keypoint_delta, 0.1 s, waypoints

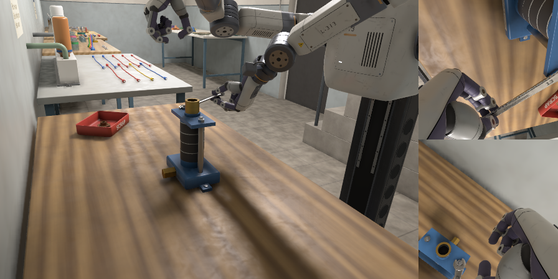R -78 66 737, 29 96 -5, -80 21 -56, 14, tips 17 26 107, 17 67 108, 6 43 74, -10 41 66, -22 39 59. L 25 212 830, -77 15 62, -16 -99 3, 0, tips 14 -39 124, 23 -51 125, 6 -52 125, -10 -43 56, -22 -42 50. Base. Camera 1136, 1 38 92, 100 -3 0

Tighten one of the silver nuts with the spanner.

R502500500496500497503498502t500500500i500500500m500500499r500500500l501500500 L503500453542500543542500541t506462478i495521489m499518488r500501500l500500500 B500500501
